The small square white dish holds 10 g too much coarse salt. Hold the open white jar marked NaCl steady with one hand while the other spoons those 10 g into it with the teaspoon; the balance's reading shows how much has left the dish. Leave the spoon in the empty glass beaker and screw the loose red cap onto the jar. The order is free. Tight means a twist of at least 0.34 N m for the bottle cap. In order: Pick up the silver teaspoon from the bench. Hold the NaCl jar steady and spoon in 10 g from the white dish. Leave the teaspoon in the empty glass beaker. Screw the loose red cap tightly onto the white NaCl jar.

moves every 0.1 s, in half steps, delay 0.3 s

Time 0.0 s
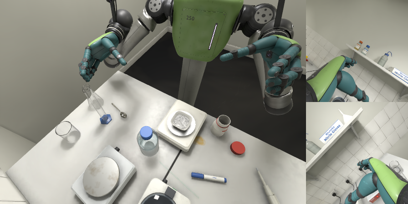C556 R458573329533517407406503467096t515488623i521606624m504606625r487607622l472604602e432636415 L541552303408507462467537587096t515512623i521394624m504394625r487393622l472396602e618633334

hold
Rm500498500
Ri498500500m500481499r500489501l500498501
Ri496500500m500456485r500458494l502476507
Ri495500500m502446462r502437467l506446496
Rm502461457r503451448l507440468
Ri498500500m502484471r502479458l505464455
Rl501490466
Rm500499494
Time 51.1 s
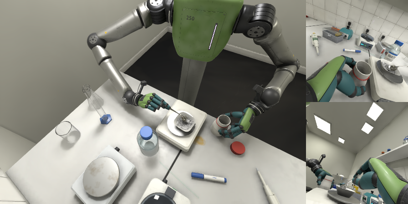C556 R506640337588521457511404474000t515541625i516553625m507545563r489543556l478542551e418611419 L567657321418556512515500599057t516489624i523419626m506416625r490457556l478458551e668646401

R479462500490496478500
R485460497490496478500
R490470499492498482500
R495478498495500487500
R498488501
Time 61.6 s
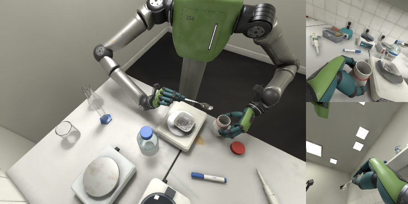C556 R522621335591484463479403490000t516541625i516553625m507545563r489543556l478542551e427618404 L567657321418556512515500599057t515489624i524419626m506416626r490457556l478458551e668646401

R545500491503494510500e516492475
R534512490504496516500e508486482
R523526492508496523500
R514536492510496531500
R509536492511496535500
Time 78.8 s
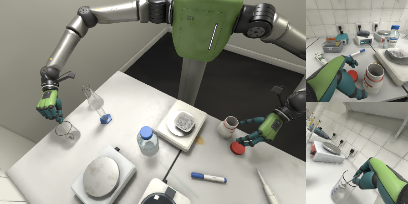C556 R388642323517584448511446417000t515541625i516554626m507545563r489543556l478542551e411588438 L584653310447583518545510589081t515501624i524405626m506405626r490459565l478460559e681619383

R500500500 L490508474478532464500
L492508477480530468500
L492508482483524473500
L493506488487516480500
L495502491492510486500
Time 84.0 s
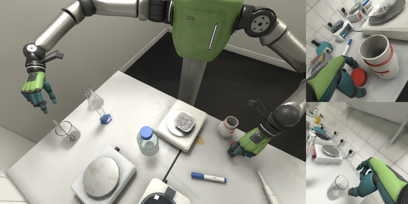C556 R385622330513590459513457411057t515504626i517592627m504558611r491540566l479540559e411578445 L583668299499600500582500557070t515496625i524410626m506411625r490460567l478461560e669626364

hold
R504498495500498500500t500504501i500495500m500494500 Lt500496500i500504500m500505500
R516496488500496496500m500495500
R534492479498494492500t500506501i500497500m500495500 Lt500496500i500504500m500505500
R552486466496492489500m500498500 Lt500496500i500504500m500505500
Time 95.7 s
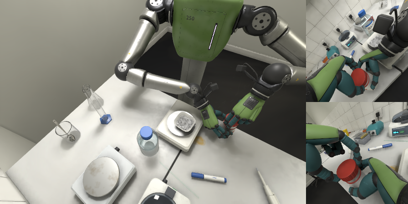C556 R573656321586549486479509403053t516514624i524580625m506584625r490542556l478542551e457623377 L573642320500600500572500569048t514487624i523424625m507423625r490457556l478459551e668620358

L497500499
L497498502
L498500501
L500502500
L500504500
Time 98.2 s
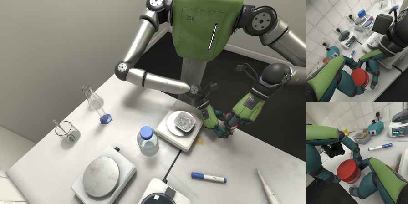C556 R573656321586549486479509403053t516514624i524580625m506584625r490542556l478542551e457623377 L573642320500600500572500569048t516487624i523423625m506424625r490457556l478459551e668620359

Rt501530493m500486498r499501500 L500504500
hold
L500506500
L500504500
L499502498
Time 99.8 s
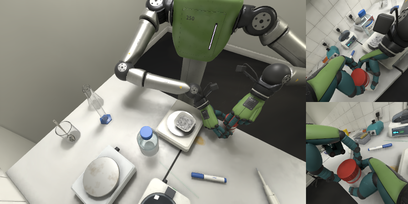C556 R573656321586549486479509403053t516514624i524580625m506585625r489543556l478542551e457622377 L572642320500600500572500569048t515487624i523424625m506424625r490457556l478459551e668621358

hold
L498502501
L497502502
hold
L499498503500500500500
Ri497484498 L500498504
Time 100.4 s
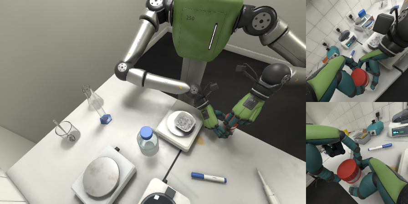C556 R573656321586549486479509403053t516514624i524580625m506585625r489543556l478542551e457623377 L572642320500600500572500570048t515487624i523424625m506424625r490457556l478459551e668621358

hold
L501498502
hold
L501502502
hold
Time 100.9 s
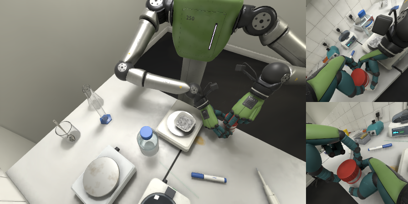C556 R573656321586549486479509403053t515514624i524580626m506584625r489543556l478542551e457623377 L572641320500600500572500570048t514487624i523424625m506423625r490457556l478459551e668621358

L500504500
L502506499
L502504499
hold
L501502497t503475495
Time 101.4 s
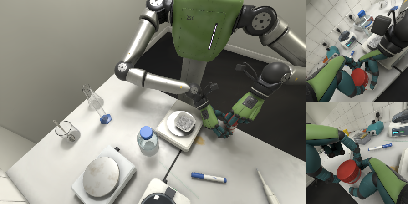C556 R573656321586549486479509403053t515514624i523580626m506584625r489543556l478542551e457623377 L572641321500600500572500570048t514487624i523424625m506424625r490457556l478459551e668621358

L503500498
L504502500
L504500500
L502498499
L499500498
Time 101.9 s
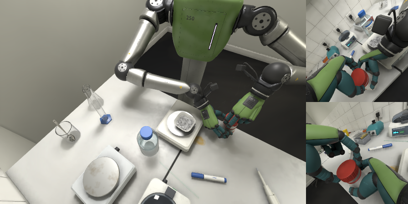C556 R573656321586549486479509403053t515514624i523580626m506584625r489543556l478542551e457623377 L573641320500600500572500570048t515487624i523423625m506424625r490457556l478459551e668620359

L500504500
L500506500
hold
hold
L500502500
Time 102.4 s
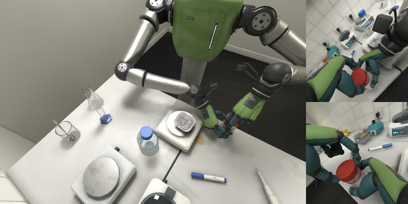C556 R573656321586549486479509403053t515514624i523580626m506584625r489543556l478542551e457623377 L573641320500600500572500570048t515487624i523423625m506423625r490457556l478459551e669620359

L502502499
L503502496
L501500497
L500498496
hold
L498498497
hold
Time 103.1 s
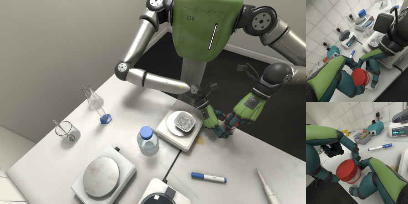C556 R573656321586549486479509403053t515514624i523580626m506584625r489543556l478542551e457623377 L573641320500600500572500570048t515487624i523423625m506423625r490457556l478459551e669620359

L499500498
L500502500
L500504500
L500506500
L500506500
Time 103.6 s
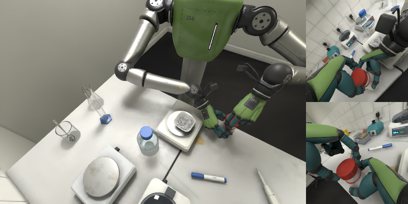C556 R573656321586549486479509403053t515514624i523580626m506584625r489543556l478542551e457623377 L573641319500600500572500570048t515487624i523423625m506423625r490457556l478459551e668620358

L500504500
L500504500
L500504500t501475495
L500504500
L500504500502500499500
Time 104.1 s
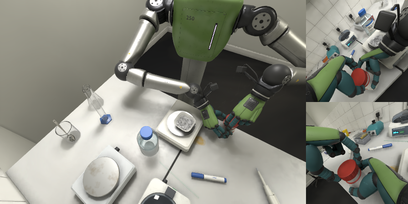C556 R573656321586549486479509403053t515514624i523580626m506584625r489543556l478542551e457623377 L573642319500600500572500570048t515487624i523423625m506423625r490457556l478459551e668620359

L500506500
hold
L500504500
L500506500
L500506500
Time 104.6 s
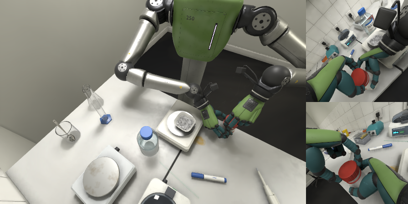C556 R573656321586549486479509403053t515514624i523580626m506584625r489543556l478542551e457623377 L573644319500600501572499570048t515487624i523423625m506423625r490457556l478459551e668621359

L500504500
L500504500502500499500
L500506500
hold
L500508500500500500500
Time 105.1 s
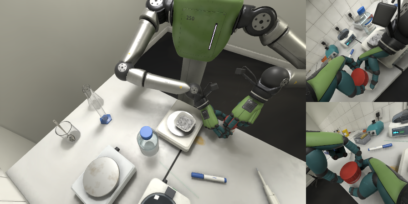C556 R573656321586549486479509403053t515514624i523580626m506584625r489543556l478542551e457623377 L573645319500600501572499570048t515487624i523423625m506423625r490457556l478459551e669621359

L500506500
L503504501500500500500
hold
hold
L500500500500500500500
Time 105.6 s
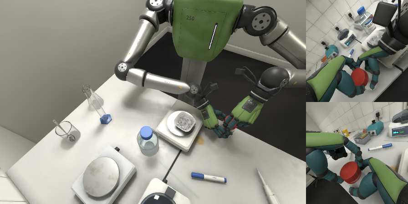C556 R573656321586549486479509403053t515514624i523580626m506584625r489543556l478542551e457623377 L573645319500600501572499570048t515487624i523423625m506424625r490457556l478459551e668621359

hold
R500500500
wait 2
L500500500500506500500
L500502500500538500500
L501502502500574500500
L501502502500590500500
L498502501500594500500
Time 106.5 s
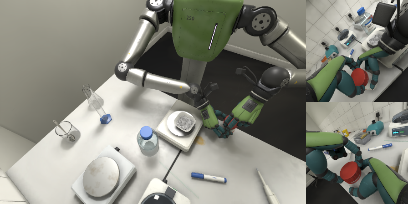C556 R573656321586549486479509403053t515514624i523580626m506584625r489543556l478542551e457623377 L573645319500600501573500568048t515487624i523423625m506423625r490457556l478459551e669621360

L498502501501594502500e460530465
L501502502501594502500
L501500502500596500500t500476495
L498500501502594499500
L498500501502596499500
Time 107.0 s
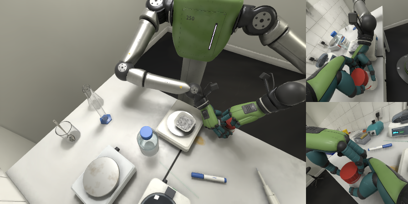C556 R573656321586549486479509403053t515514624i523580626m506584625r489543556l478542551e457623377 L573645320500600500600500498048t515487624i523423625m506423625r490457556l478459551e666621356

L501500502500596500500e438488443
L501500502500594500500e454456443
L501500502500594500500e460440445
L500498500500592500500e457436448
Ri499485498 L502498499500586500500e461438455
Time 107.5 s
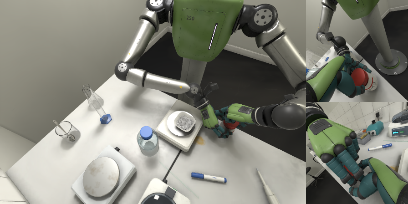C556 R573656321586549486479509403053t515514624i523580626m506584625r489543556l478542551e457623377 L573645320499600500562501421048t515487624i523424625m506424625r490457556l478459551e649624342

L502498499501554497500e475462475
Le490486490
L500500500500502500500
hold
Lt500481497i499508499m501508498
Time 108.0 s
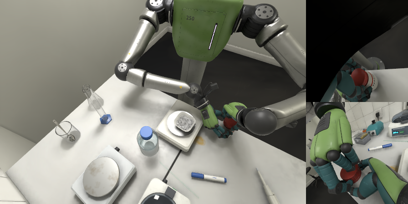C556 R573656321586549486479509403053t515514624i524580626m506584625r489543556l478542551e457623377 L573645320500600501491501400048t515487624i523424625m506424625r490457556l478459551e640610330

Lt500494500i500503500m500503500
Lt500501500i500499500m500499500
Lt500501500i500499500
Lt500501500i500498500m500498500
Lt500502500i500498500m500498500
Lt500505500i500494500m500493500r500501501l500501501
Lt500506500i500492500m500492500r500501502l501502503
Lt500503500r500502506l501502505
Lr500501504
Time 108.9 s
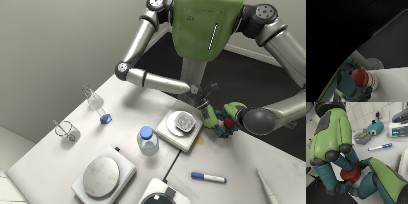C556 R573656321586549486479509403053t515514624i524580626m506584625r489543556l478542551e457623377 L573645320500600501490501401055t515491624i524420625m506421625r490457556l478459551e640609330

Lt500499500
Lr500500502l500500502
L500500500500494500500
L500500500500460500500r500500502l500500502e529488511
L498500501500424500500r500500502e556486526
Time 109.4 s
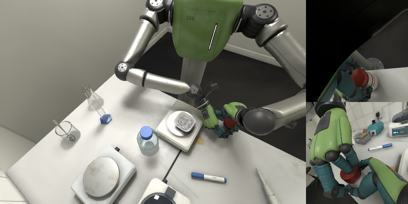C556 R573656321586549486479509403053t515514624i524580626m506584625r489543556l478542551e457623377 L573645320500600501490501401066t515494624i524413625m506413625r490459561l479461556e640609330

L500500500500408500500r500500502l501500502e569488537
L500500500500406500500r500500502
L500500500500404500500
L497500499498402501500r500501501
L495502496498402501500m498500500
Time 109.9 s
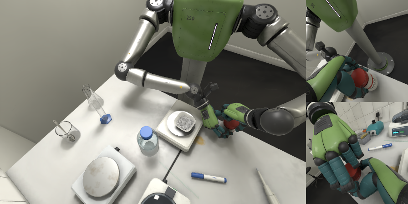C556 R573656321586549486479509403053t515514624i524580626m506584625r489543556l478542551e457623377 L573645320501600501543500410066t515494624i524413625m506413625r490459564l479461559e649607335

L494504494498400501500m495499500
L497504499500402500500m497497500
L499500498498402501500m499499500
L499500498497408499500
L501500497497412499500
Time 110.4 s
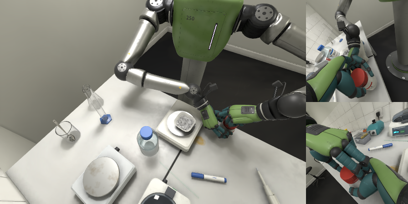C556 R573656321586549487480509402053t515514624i524580626m506584625r489543556l478542551e456623378 L573645320501600501597500478066t515494624i524413625m507413625r490460566l479461560e667603349

L500500500500412500500
L502500499500412500500e497498495
L501498497498436501500
L499498498498470501500
Rt503529494i498485497
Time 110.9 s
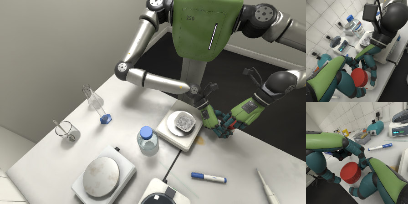C556 R573656321586549486480509403053t515514624i524580626m506585625r489543556l478542551e457623377 L573645320501600501582499558066t515494624i524413625m506413625r490460566l479461560e674598357

hold
L500500500500500500500t500499500i500501500
Lt500494500i500505500m500505500
hold
Lt500495500i500505500m500505500
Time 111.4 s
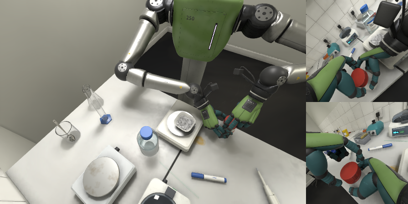C556 R573656321586549486479509403053t515514624i524580625m506584625r489543556l478542551e457623377 L573645319500600500568500574066t515494624i524413625m506413625r490460566l479461560e673599356

Lt500495500i500505500m500505500
Lt500501500i500505500m500505500
Lt500501500i500505500m500505500
Li500501500m500505500
Lt500491500i500502500m500502500
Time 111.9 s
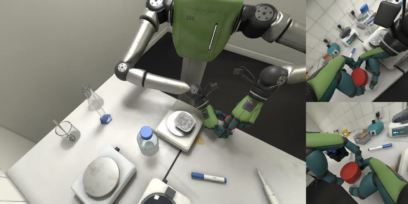C556 R573656321586549486479509403053t515514624i524580625m506584625r489543556l478542551e457623377 L573645319500600500567500574052t515488624i524421625m506420625r490460566l479461560e673599356

L500500500t501478497i499508499m500507498r500499498l500500498
Lt502468493i499514497m500512496r500500497
Lt502468493i499515497m500514496r500500497l501500497
Lt502467492i498518496m500517495r500500497
Li498517497r500500497l501499497
Lr500500497
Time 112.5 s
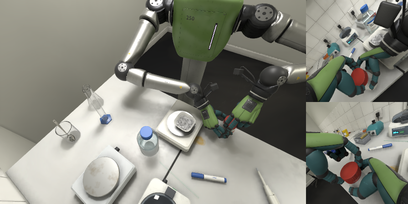C556 R573656321586549486479509403053t516514624i524580625m506584625r489543556l478542551e457623377 L573645319500600501567500574048t515486624i524423625m506422625r490460564l479461558e673599356

Lr500500497l500500498
L500502500500524500500r500499497l500500498
L499502503502560499500
L501502502500580500500
L500502500501584502500r500499498l500499499
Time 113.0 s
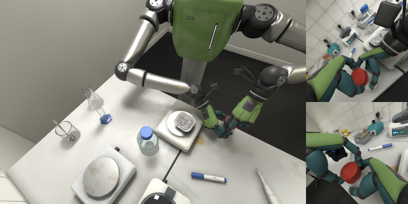C556 R573656321586549486479509403053t516514624i524580625m506584625r489543556l478542551e457623377 L573645319500600501567500574047t515486624i524424625m506423625r490460560l479460554e673599356

L500502500501586502500
L500500500501590502500
L498500501500594500500r499499499l500499499
L498500501500596500500
L501500502501594502500
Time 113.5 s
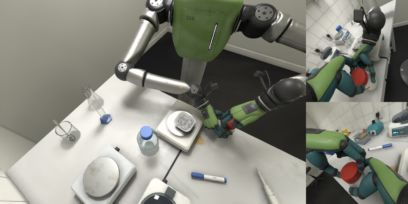C556 R573656321586549486479509403053t516514624i524580625m506584625r489543556l478542551e457623377 L573645319500600501599499515047t515486624i524424625m506423625r490458557l478459552e673598355

L501500502501594502500e439518445
L500500500500594500500
L500500500499594498500
L501500502499596498500
Rt500530493i499485498 L501498502499594498500e433490455
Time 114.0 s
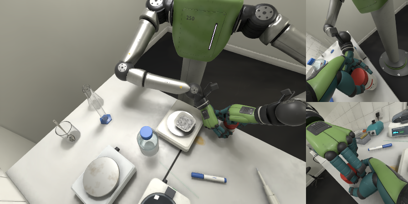C556 R573656321586549486479509403053t516513624i524580625m506584625r489543556l478542551e457623377 L573645320499600501575501434047t515486624i524424625m506423625r490458556l478458551e660605343

L502498499501580497500e447470463
L502500499501544497500t495466492m500513496r500499500e472476479
L503500501t491466491
Rt497531493i499486498m500488499
R500500500500500500500 L500500500500500500500t489467491
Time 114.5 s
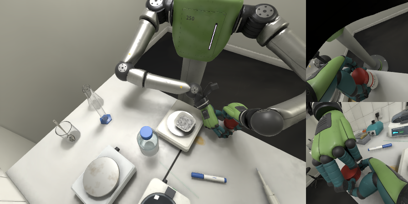C556 R573656321586549485478509403053t518513625i524579625m506583625r489543556l478542551e457623377 L573645320499600501503501400047t523486625i523423625m505425625r490458556l478458551e643604331

hold
Lt488467491
Rt496531493i499487498
Lt488467491i500517497
Rt496522496i499491499m501491499 Lt492476495i500512498m501509497
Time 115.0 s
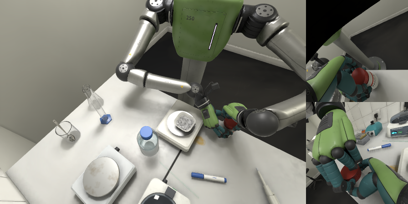C556 R574656321585550484476508403053t518513625i524579625m505583625r489543556l478542551e458624377 L573645320500600501498501400047t522486624i522423625m505425625r490457556l478458551e642603330

Rt499506500i500497500m500497500 Lt498493499i500504499m500503499
Rt500499500i500501500m500501500 Lt501501500i500499500m500499500e499490498
Rt500499500i500502500 Lt500501500i500499500
Rt500499500i500502500m500502500 Lt499501500i500498500m500498500
Rt500498500i500502500m500502500 Lt499502500i500498500m500498500
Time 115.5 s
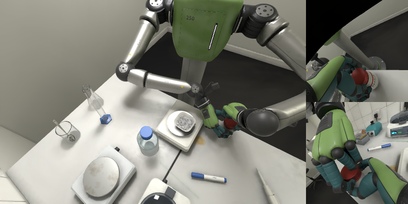C556 R574656321585550484476508403054t518512625i524579625m505583625r489543556l478542551e458624377 L573645320500600501498501400048t521487624i523423625m505424625r490457556l478458551e642603330

Rt499493499i500506500m500506500r500499502l500499501 Lt498505500i500494500m500493500r500501502l500501501
Rt498490499i500511500m501511500r501498503l501499504 Lt496509500i500490500m501489500r500502504l501502503
Rt498487499i499515500m501515500r501497504l501497504 Lt495512500i501486500m501485500r500503505l501502505
Rt498489500i499513500m501512500r500499506l501499505 Lt496508500i501491500r500501506l501501503
Rm500505500 Lt497504500m501494500
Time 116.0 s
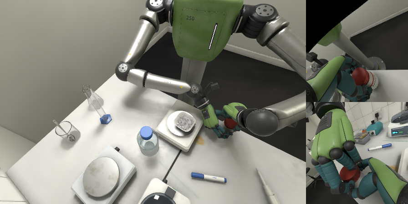C556 R574656321586549485478509403063t518508625i524583625m505587625r489543557l478541551e457623377 L573645320500600501497501400056t521490624i523418625m505420625r490457556l478459551e642602330

Rt499498500i500502500m500499500r500500504l500500503 Li500499500r500499503l500500502
Rr500500502 Lr500500502
Rr500500502l500500502 Lr500500502e502492499
Ll500500502
Rl501500501 L500496500
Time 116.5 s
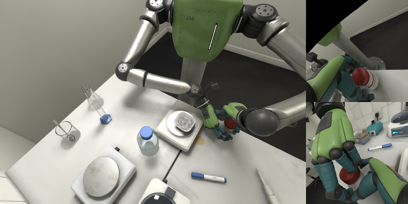C556 R574656321586549485478509403093t515493624i523600625m506601625r490541564l478539557e457623377 L573645320500600501497501400081t516502625i524406626m506405625r490459564l479461556e642602330

R500498500 L500492500500498500500
R500496500 L500484500500494500500l501500501
R498492501 L502474499500490500500
R494486501500498500500 L507466496500482500500
R489478504 L515460489500476500500e524476510
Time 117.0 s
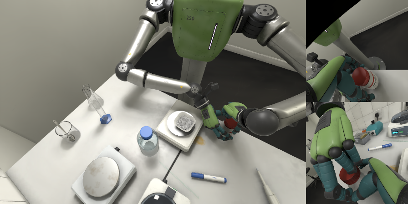C556 R574656321586549485478509403092t515493624i524600625m506600625r490541566l479539559e457623377 L573644320500600501498501400082t515502625i523405626m506405625r490459566l478461559e642601330

R481470506500496500500 L523460485500472500500
R473462508 L532464480500468500500
R464454513502498499500e461456508 L538468474500464500500
R458450519502498499500e454450512 L540470473500462500500
R452450525e450454521 L535476476500466500500
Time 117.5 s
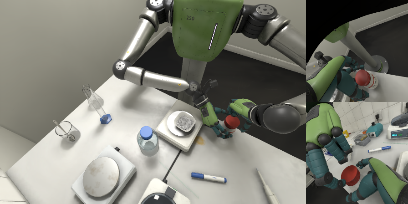C556 R571651322586549486480508402092t515493624i524600625m506600625r490541566l479539559e454619377 L576635318500600501515501401082t515502625i523405626m506405625r490459566l479461559e647596332

R449450531e447456528 L529480479500472500500
R454454533e452460529 L522486486500482500500
R462460530e460466527 L513490490500488500500
R472470525e471474521 L506496494
R484482516e483484514
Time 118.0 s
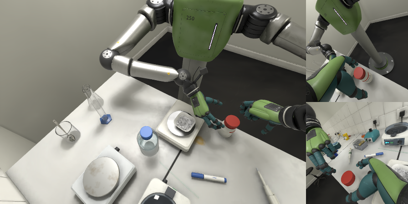C556 R559638328586549488481509402092t515493624i524600625m506600625r490541566l479539559e441608382 L586628311499600501546501411082t515502625i523405626m506405625r490459566l479461559e657593338

Re492492507
R498498501
hold
R500500500
hold
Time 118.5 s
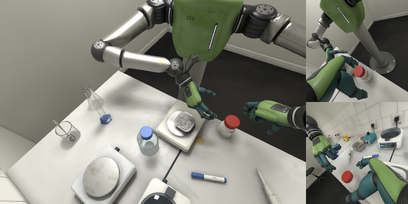C556 R553631333586549488481509402092t515493624i524600625m506600625r490541566l479539559e435602387 L587626310499600501550501414082t515502625i523405626m506405625r490459566l479461559e658592339

hold
hold
hold
hold
hold
